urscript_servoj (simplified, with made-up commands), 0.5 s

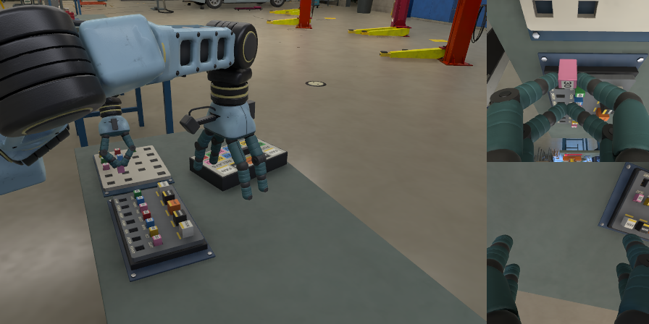R joints 26 120 -18 123 -61 84 110, 332 -396 274, 0 0 -100, 0 100 0, 112, tips 19 -66 131, 19 66 131, -19 66 131, -19 -66 131. L joints 100 56 -120 121 -74 51 36, 360 110 89, -14 -42 -90, 95 -30 0, 14, tips 19 15 131, 19 -15 131, -19 -7 128, -19 5 128. Torso joints 711. Base. Camera -57 -840 599, 61 64 -46, 73 -68 2
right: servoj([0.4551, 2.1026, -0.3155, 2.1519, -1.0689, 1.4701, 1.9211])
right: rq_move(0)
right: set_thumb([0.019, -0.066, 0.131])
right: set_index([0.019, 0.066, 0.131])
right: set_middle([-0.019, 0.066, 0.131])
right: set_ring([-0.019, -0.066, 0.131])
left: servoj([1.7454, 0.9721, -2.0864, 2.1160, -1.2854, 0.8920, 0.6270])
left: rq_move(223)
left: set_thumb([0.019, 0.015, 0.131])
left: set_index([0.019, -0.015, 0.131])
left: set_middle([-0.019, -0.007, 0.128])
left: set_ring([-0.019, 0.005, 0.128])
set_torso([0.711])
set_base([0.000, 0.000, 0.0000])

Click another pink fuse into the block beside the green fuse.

right: servoj([0.4563, 2.1029, -0.3148, 2.1516, -1.0673, 1.4711, 1.9209])
left: servoj([1.7101, 0.6913, -2.0969, 2.1894, -1.4921, 0.7275, 1.0443])
left: rq_move(254)
left: set_thumb([0.019, 0.006, 0.128])
left: set_index([0.019, -0.002, 0.126])
left: set_middle([-0.019, -0.003, 0.126])
left: set_ring([-0.019, 0.001, 0.126])
set_base([0.000, 0.000, -0.0001])
